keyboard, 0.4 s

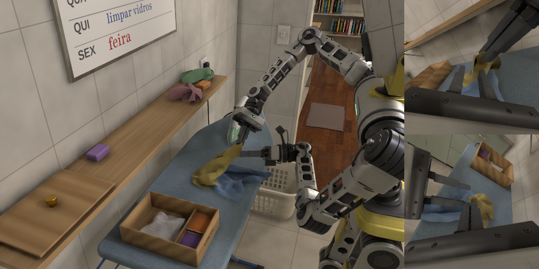R 128 637 1045, -37 56 -74, -81 -58 -4, 2. L 135 662 1002, -100 5 7, 9 58 81, 28. Base. Camera 1653, -1 50 87, 100 2 0

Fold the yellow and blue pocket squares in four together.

R> x1 L> a5 w1
